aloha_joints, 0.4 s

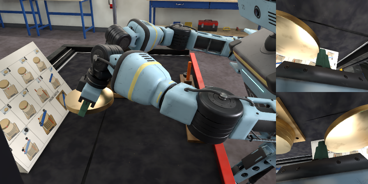R joints 130 6 -89 50 77 -81 47, 729 -73 127, 46 -3 -89, 4 100 -2, 0. L joints 127 12 -83 52 75 -80 38, 740 115 128, 46 -3 -89, 5 100 -1, 0. Torso joints 390. Base. Camera 553 681 528, 2 -87 -50, -100 -1 -1
[2.221, 0.211, -1.448, 0.906, 1.311, -1.402, 0.655, 0.00, 2.266, 0.106, -1.545, 0.871, 1.340, -1.417, 0.814, 0.00, 0.390, 0.000, 0.000, 0.000]

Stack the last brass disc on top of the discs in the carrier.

[2.297, 0.180, -1.398, 0.960, 1.329, -1.477, 0.760, 0.00, 2.331, 0.128, -1.469, 0.891, 1.388, -1.457, 0.714, 0.00, 0.391, 0.000, 0.000, 0.000]
